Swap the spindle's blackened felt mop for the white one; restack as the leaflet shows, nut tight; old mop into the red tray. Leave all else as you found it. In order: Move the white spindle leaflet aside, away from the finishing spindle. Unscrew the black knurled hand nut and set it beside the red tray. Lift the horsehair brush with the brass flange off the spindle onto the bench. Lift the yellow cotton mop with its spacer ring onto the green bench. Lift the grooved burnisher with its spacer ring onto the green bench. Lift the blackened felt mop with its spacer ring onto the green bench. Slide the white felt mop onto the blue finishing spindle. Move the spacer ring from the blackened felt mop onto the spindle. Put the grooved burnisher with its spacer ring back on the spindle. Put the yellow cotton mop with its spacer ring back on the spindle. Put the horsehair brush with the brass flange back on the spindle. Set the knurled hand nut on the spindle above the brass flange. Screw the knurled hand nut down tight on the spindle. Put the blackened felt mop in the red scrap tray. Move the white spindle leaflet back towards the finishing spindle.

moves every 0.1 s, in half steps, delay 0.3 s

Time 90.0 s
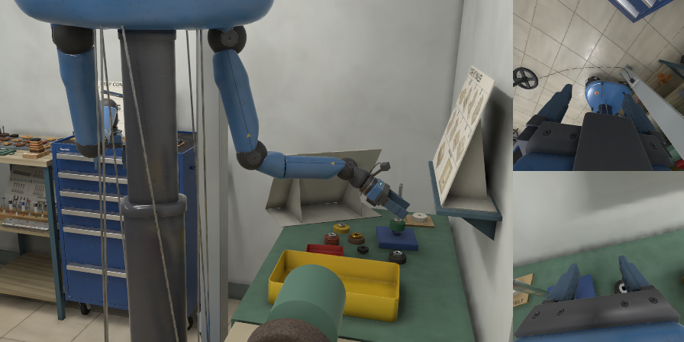C516 R623643659581552474470500405072e498600659 L361640751500600500599500513094e368596673

R532428573500488500500
R533434581500486498503
R533438583501484496500
R533438585500484498500
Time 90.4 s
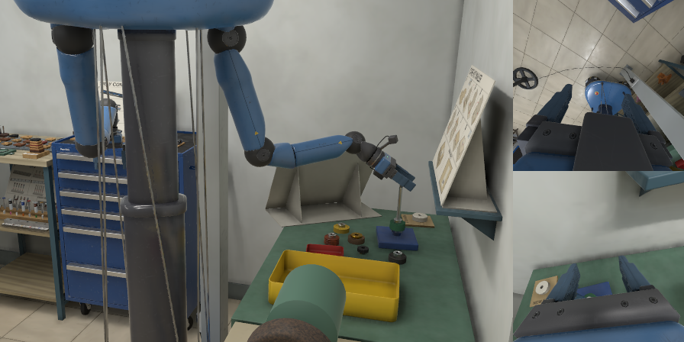C516 R630624672582554480477500403072e504598662 L361640751500600500599500513094e368596673

R533438585498484498500
R535438586501484496500
R533438585501484496503
R531438583500484498500
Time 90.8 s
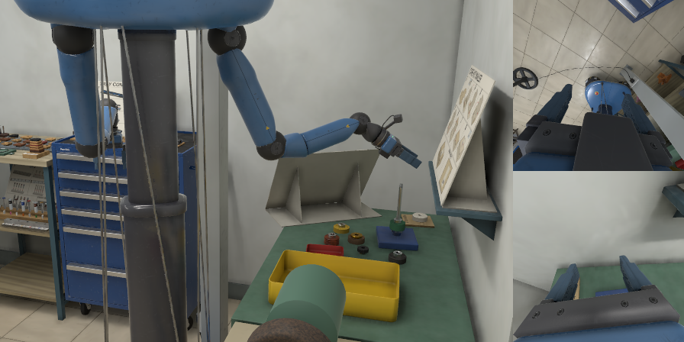C516 R638610691585552490488500401075e513595668 L361640752500600500599500513094e368596673

R530444579500486498500
R524454562500488498500
R514468542500492498500
R507484521
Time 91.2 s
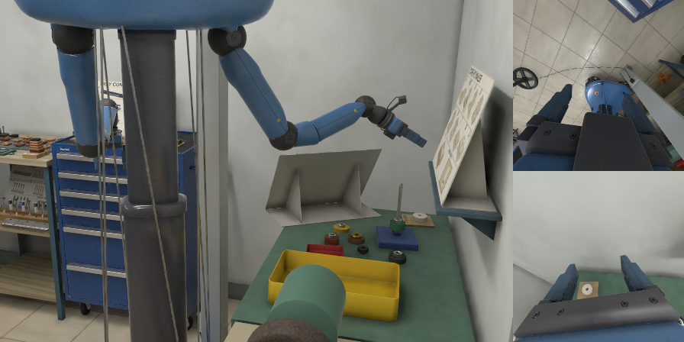C516 R646596711587550501501500400078e525586678 L361640752500600500599500513094e368596673

R503494506
hold
hold
hold
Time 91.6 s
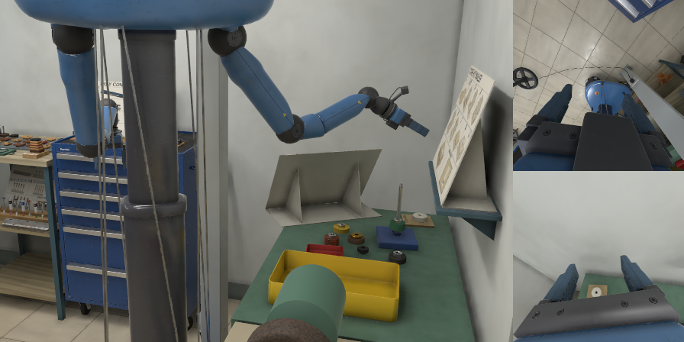C516 R648591717587549504505500400078e528583680 L361640752500600500599500513094e368596673

R500502500 L500502500
R500508500e500510498 L500508500e500508500
R498516498e500520498 L500516500e500518500
R498524498e500528498 L500524500e500526500
R500530500e500532500 L500530500e500532500
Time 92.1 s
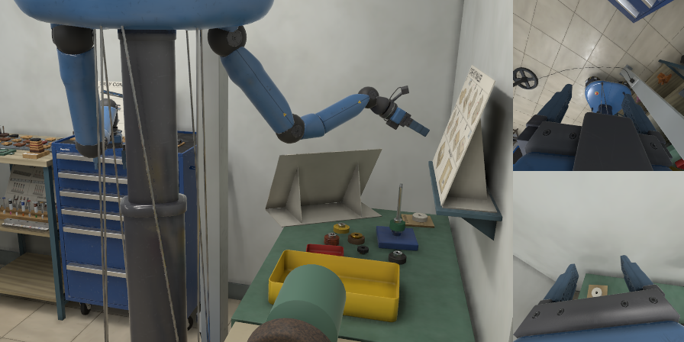C516 R648592717587549504505500400078e528584680 L361640752500600500599500513094e368597673

R500538500e500538500 L500538500e500538500
R500544500e500542500 L500546500e500542498
R500552500e498544498 L500552500e500542498
R500548500e498542498 L500548498e500542498
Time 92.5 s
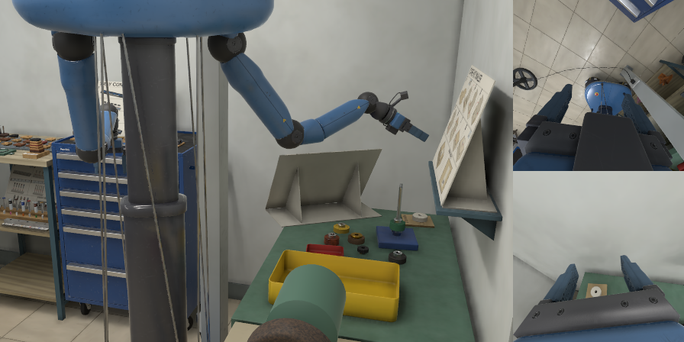C516 R648598717587549504505500400078e528591680 L361647752500600500599500513094e368604673

R500540500e500540500 L500540498e500540498
R500536500e500540500 L500538500e500540500
R500538500e500540500 L498540500e500540500
R500540500e500540498 L498540500e500540500
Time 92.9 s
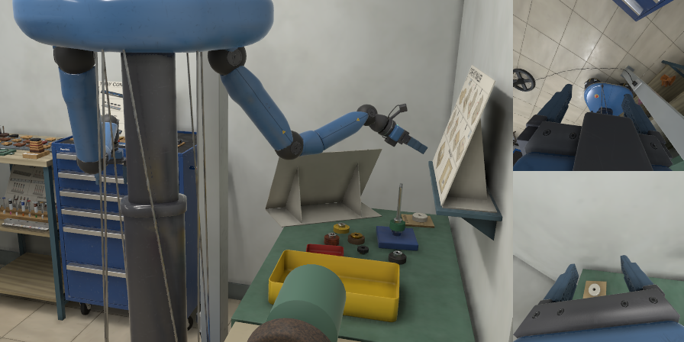C516 R648609717587549504505500400078e527600680 L361657751500600500599500513094e368613673

R500538500e500540498 L500538500e500540500
R500540500e500542498 L500540500e500540500
R500538500e500542500 L500538500e500540500
R500540498e500542498 L500540500e500540500
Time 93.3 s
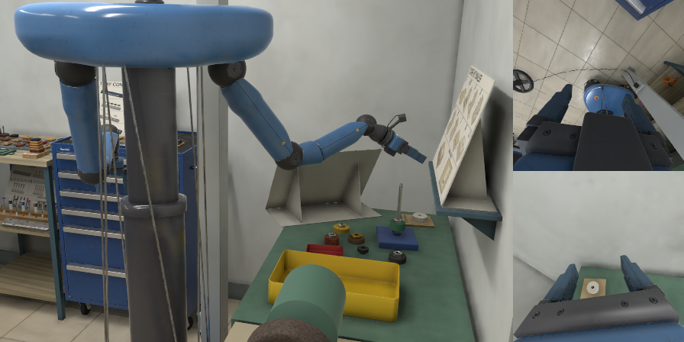C516 R648618717587549504505500400078e528609680 L361666751500600500599500513094e368622673

R500538498e500540498 L500540500e500540500
R500538500e500540500 L500538500e500540500
R500536500e500540500 L500536500e500540500
R500540500e500542500 L500540500e500540500
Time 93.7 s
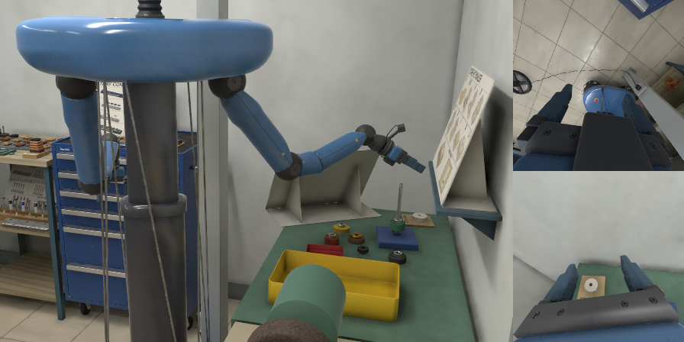C516 R648627717587549504505500400078e528618680 L361675752500600500599500513094e368631673

R500540500e500542500 L500540500e500540500
R500542500e498542498 L500542498e500542500
R500542500e498542498 L500542500e500542500
R500540500e500542500 L500540500e500542500
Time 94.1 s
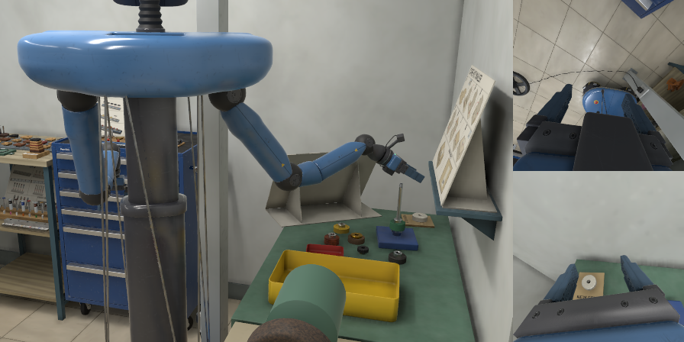C516 R648636717587549504505500400078e528627680 L361684752500600500599500513094e368640673

R500542500e500542498 L500542500e500542500
R500542500e498542498 L500542500e500542500
R498540500e498542498 L500540500e500542500
R498540500e500542498 L500540500e500542500
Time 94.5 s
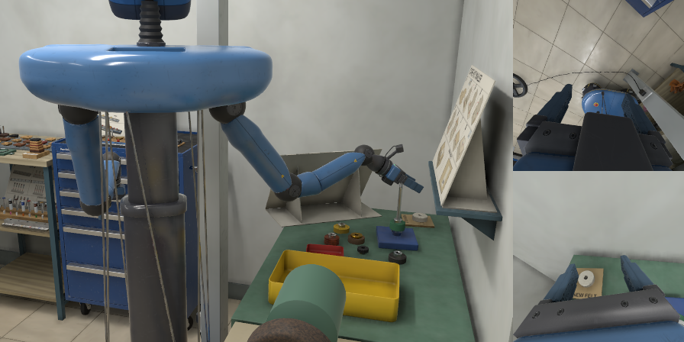C516 R648645717587549504505500400078e528637680 L361694752500600500599500513094e368650673

R500540500e500542498 L500540500e500542500
R500540498e500542498 L500542498e500542500
R500540498e500542498 L500540500e500542500
R500540500e500542500 L498540500e500542500
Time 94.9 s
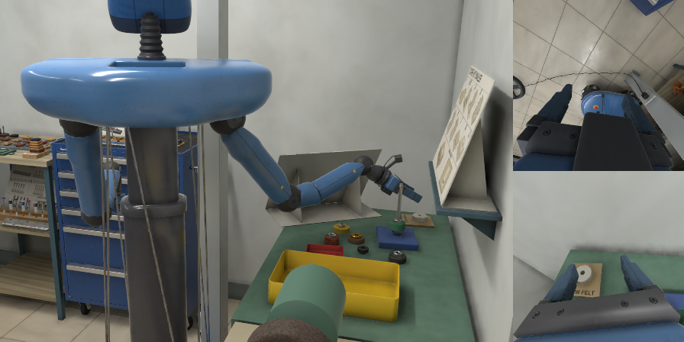C516 R648654717587549504505500400078e528646680 L361703752500600500599500513094e368659673

R500538500e500542500 L498538500e500542500
R500532500e502540500 L500532500e500540500
R500526500e502536500 L500526500e500536502
R500518500e502524500 L500518500e500524500
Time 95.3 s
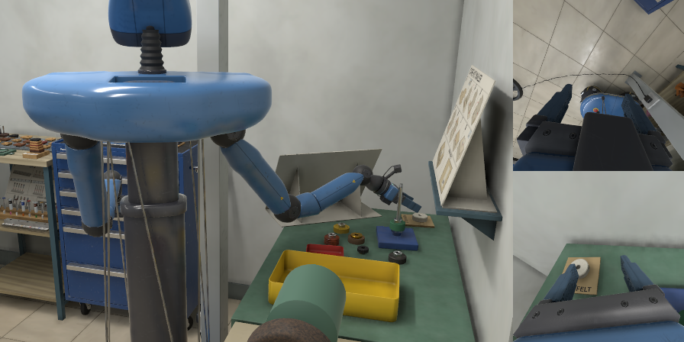C516 R648663717587549504505500400078e528655680 L361712752500600500599500513094e368668673

R500510500e500512500 L500510500e500512500
hold
hold
hold
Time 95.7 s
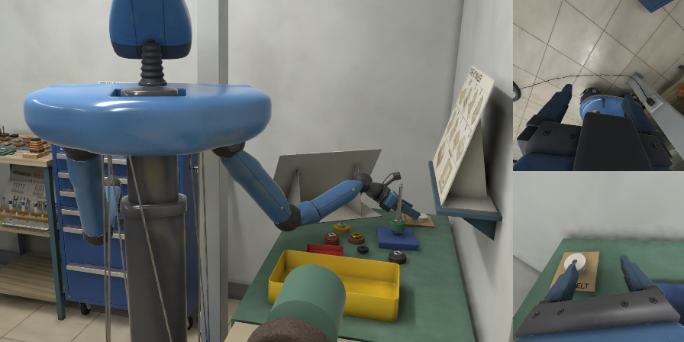C516 R648668717587549504505500400078e528661680 L361717752500600500599500513094e368674673

hold
R508502513500498500500
R518502531500494502500
R531502553500492502500
R539502566500494500500
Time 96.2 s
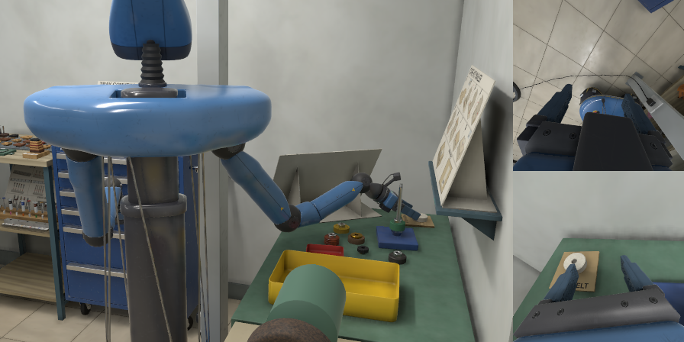C516 R648669718587549504505500400078e529660681 L361717752500600500599500513094e368674673

R534502559500494500500
R523500539
R509498519
R501498506502498500500
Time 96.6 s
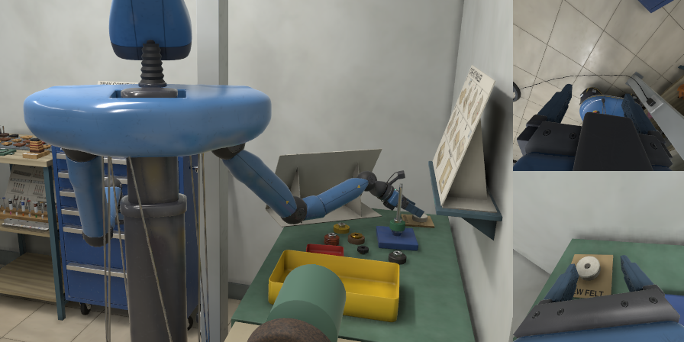C516 R655669730586550508510500400078e536651687 L361717752500600500599500513094e368674673

hold
R500500498
hold
R502504498500500498500
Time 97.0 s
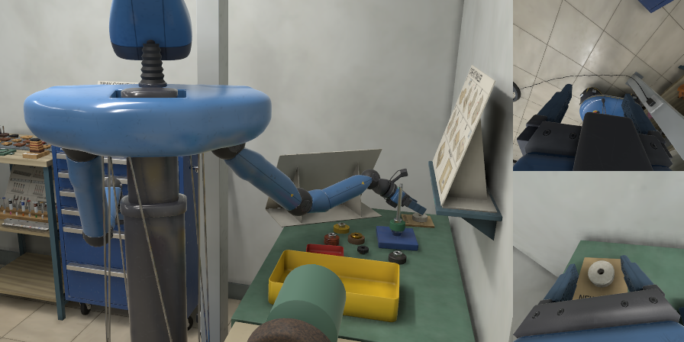C516 R657669733586550510511500401078e538649689 L361717752500600500599500513094e368674673

R506510499498502498495
R510520499
R514524502500500500492
R514530500
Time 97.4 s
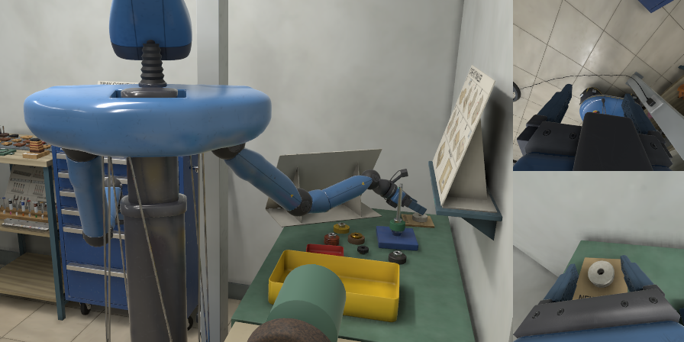C516 R658670733586549510511500401078e538649689 L361717752500600500599500513094e368674673

R514528502
R510520501
R506512499
hold
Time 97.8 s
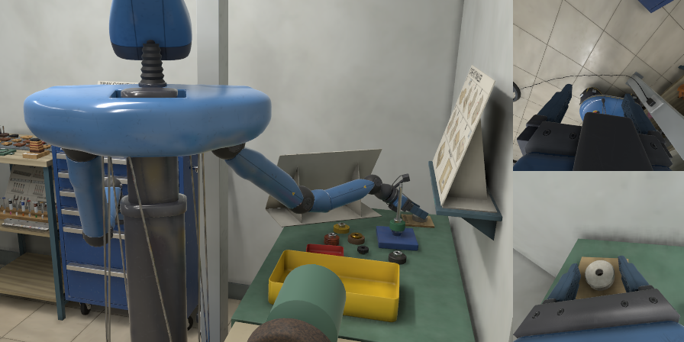C516 R660675733586549509511500401070e540647689 L361717752500600500599500513094e368674673

R500500500500500500497
hold
hold
R500498500500500500478
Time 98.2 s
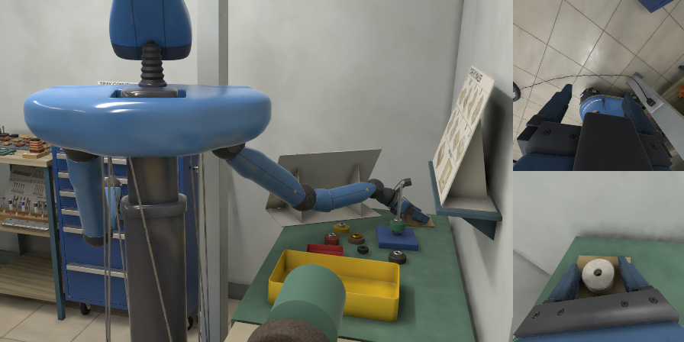C516 R662678733586549509511500401070e541645690 L361717752500600500599500513094e368674673

hold
hold
hold
R500500500
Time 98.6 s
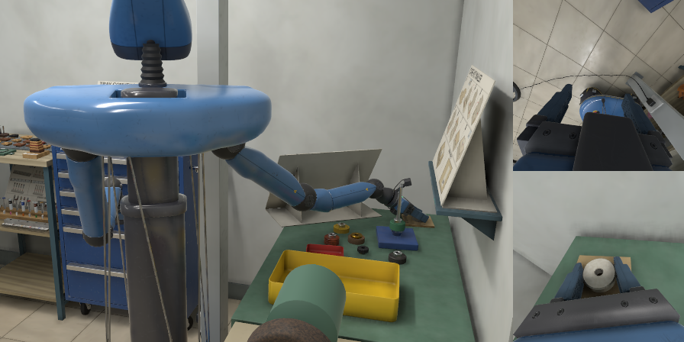C516 R662678733586550509511500401055e541645690 L361717752500600500599500513094e368674673

hold
hold
R500488500
R498474498
R492460487500502500500
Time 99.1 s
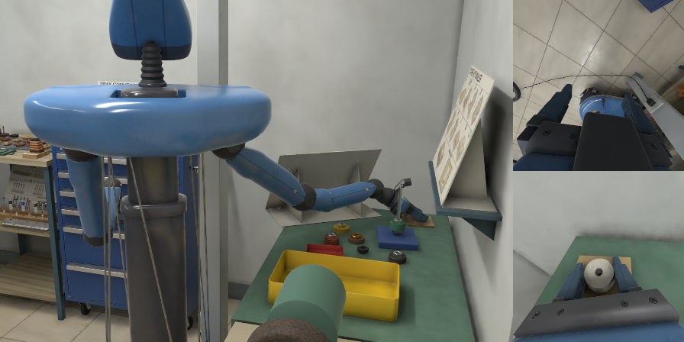C516 R662678734586550509511500401051e541645690 L361717752500600500599500513094e368674673

R483450474500504500500
R472452456500508500500
R465462445500512500500
R470476452500510500500
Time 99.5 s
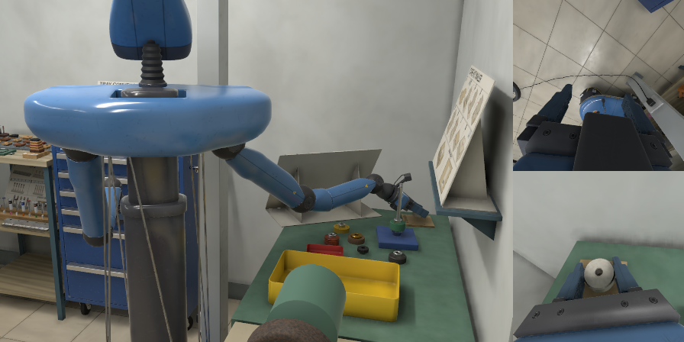C516 R660670731586550508509500400051e539648688 L361717752500600500599500513094e368674673

R480484467500506500500
R492494483
hold
R500500500
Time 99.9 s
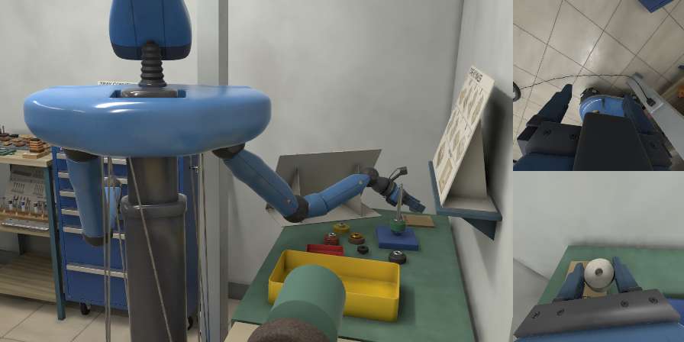C516 R654664721587550503503500400051e534655684 L361717752500600500599500513094e368674673

hold
hold
hold
R500498500 L500498498
R500492500e500492500 L500492498e500492500
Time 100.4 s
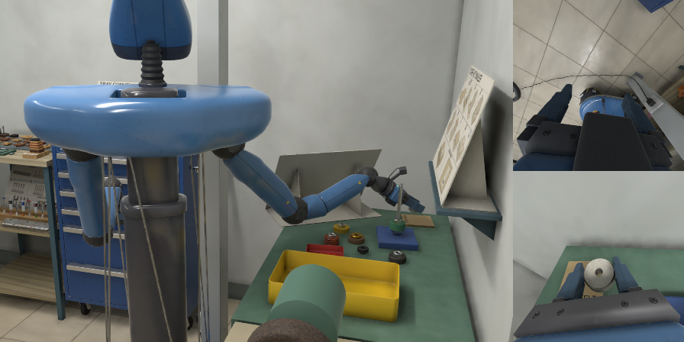C516 R654664720587550502503500400051e534655684 L361717752500600500599500513094e368674673

R500482500e500484500 L500484500e500482500
R500474500e500476500 L500476500e500474500
R498468498e498468500 L500470500e500468500
R498462498e498462500 L500462500e500460500
R500456500e500458500 L500454500e500458500
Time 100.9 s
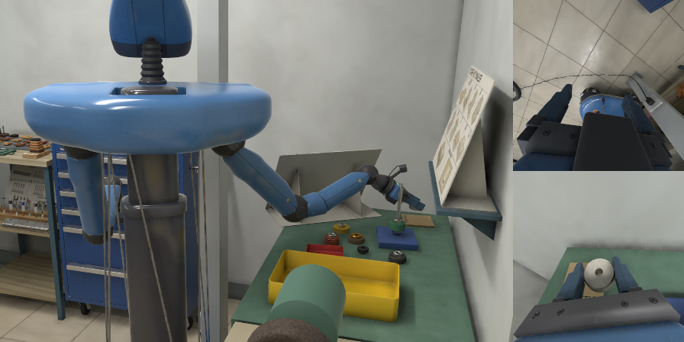C516 R654660721587550502503500400051e534652684 L361714751500600500599500513094e368671673

R500448500e502456502 L500448500e500458502
R500448500e502456502 L500448500e500458502
R500454500e500458500 L498456500e500458500
R500460500e500460500 L498460500e500460500
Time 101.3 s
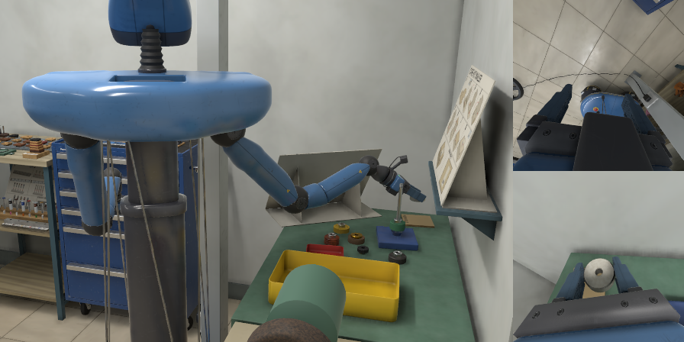C516 R654650720587550502503500400051e534643684 L361704752500600500599500513094e368662674

R500460500e500460500 L500460500e500460500
R500458500e500460500 L500458500e500460500
R500460500e500460500 L500460498e500460500
R500460498e500460500 L500460498e500460500
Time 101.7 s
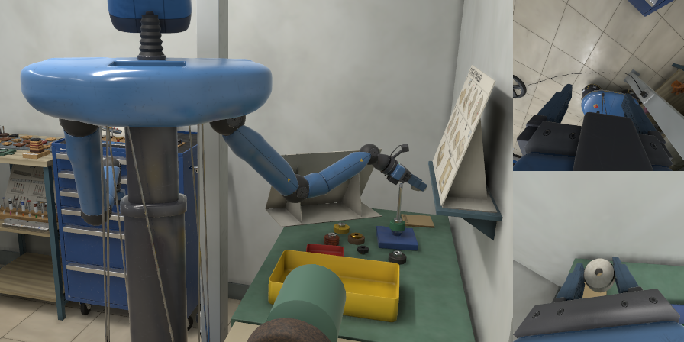C516 R654641720587550502503500400051e534634684 L361695752500600500599500513094e368653674

R500460498e498460500 L500460500e500460500
R500462500e498460500 L500462500e500460500
R498460500e498460500 L500460500e500460500
R498458500e498460500 L500460500e500460500
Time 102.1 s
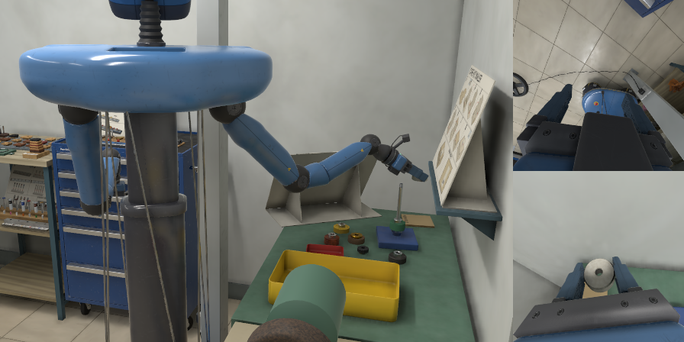C516 R654633720587550502503500400051e534627684 L361687751500600500599500513094e368646674

R500460500e500460500 L500460500e500460500
R500458500e500460500 L500458500e500460500
R500458500e500460500 L500458500e500460500
R500462500e500460500 L500462500e500460500
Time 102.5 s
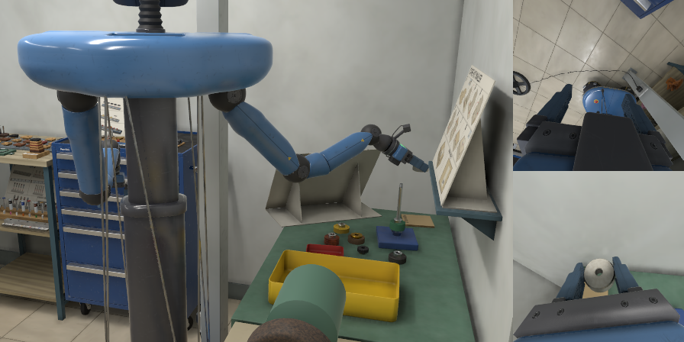C516 R654623720587550502503500400051e534616684 L361677752500600500599500513094e368635674

R500460500e500460500 L498462500e500460500
R500458500e500460500 L498458498e500460500
R500460500e500460500 L500460498e500460500
R500462498e498460500 L500462500e500460500
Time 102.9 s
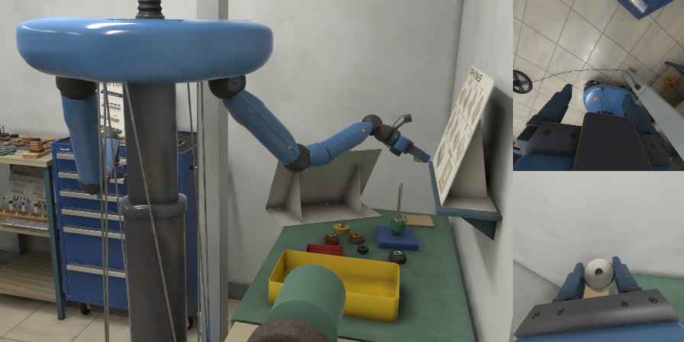C516 R654614720587550502503500400051e534607684 L361668752500600500599500513094e368626674

R500458498e500460500 L500458500e500460500
R500458500e500460500 L500458500e500460500
R498460500e498460500 L500460500e500460500
R498458500e498460500 L500460500e500460500
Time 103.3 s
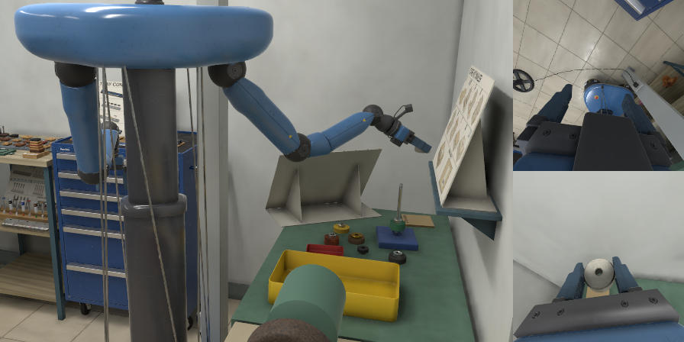C516 R654605720587550502503500400051e534598684 L361659751500600500599500513094e368617674

R500458500e500460500 L500460500e500460500
R500460500e500460500 L500460500e500460500
R500462500e498460500 L500462500e500460500
R500468498e498462500 L500468500e500460498
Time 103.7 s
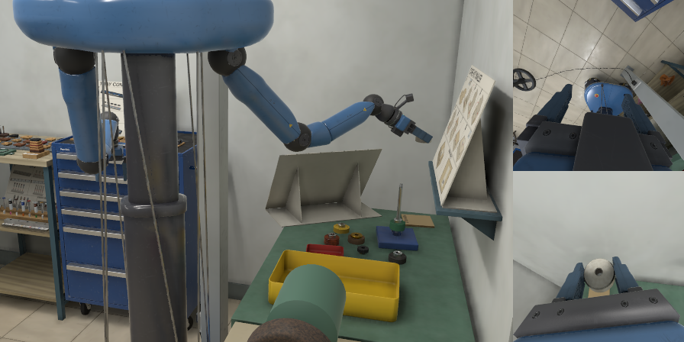C516 R654596720587550502503500400051e534589684 L361650752500600500599500513094e368608674

R500476498e498466500 L498476498e500466498
R500482500e498478500 L498482498e500478498
L500490500e500490500
hold
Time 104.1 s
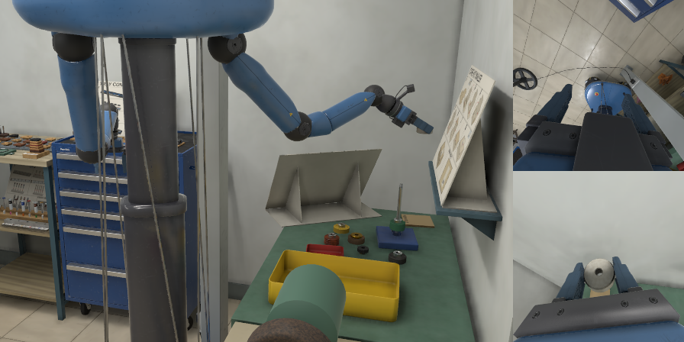C516 R654589720587550502503500400051e534581684 L361643751500600500599500513094e368599673

hold
hold
hold
R498498498
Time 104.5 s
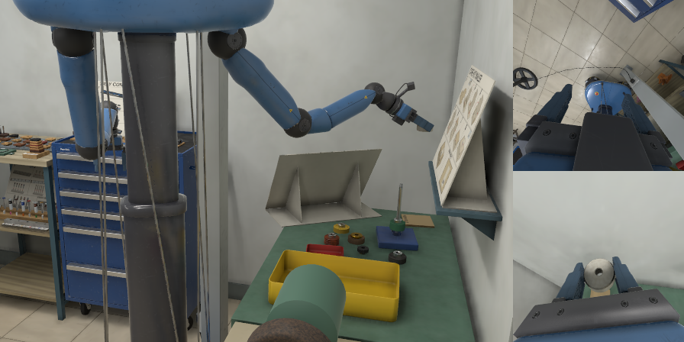C516 R654588721587550502503500400051e534579684 L361642752500600500599500513094e368598673

R493506495500502500500
R483520492
R470538486500504500500
R459554478500506500500
R451564475500508498500
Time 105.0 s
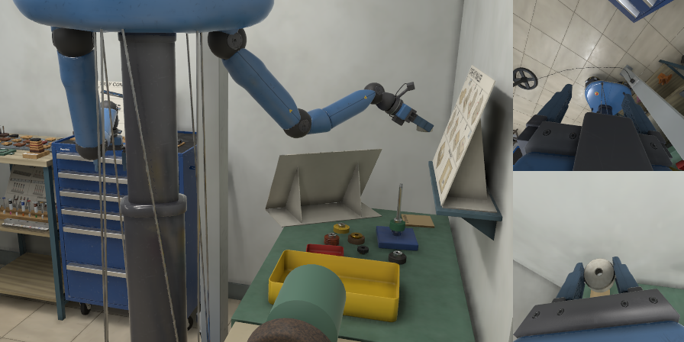C516 R653590720587550502502500400051e532581683 L361642752500600500599500513094e368598673

R447570473500508498500
R446574470500508500500
R447572473500506500500
R451568475500506500500
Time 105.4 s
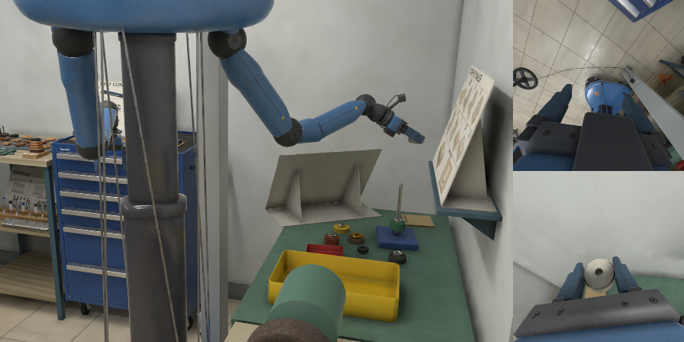C516 R643602715587549498497500400051e521590679 L361642752500600500599500513094e368598673

R455562476500506500500
R466544483500504500500
R479526489500504500500
R491512495
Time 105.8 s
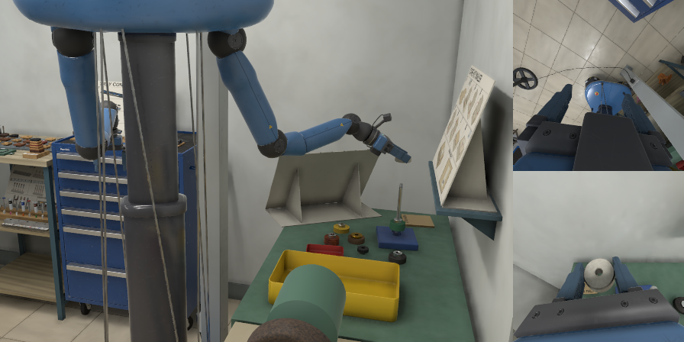C516 R633616710587549494493500400051e513595675 L361642752500600500599500513094e368598673

hold
hold
hold
R500498486500500502500
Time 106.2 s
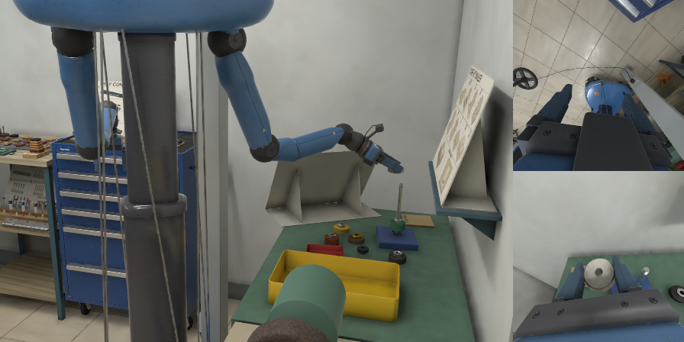C516 R628623707587549491490500400051e508598672 L361642752500600500599500513094e368598673

R500498470
R501500452
R501500436
R500500427
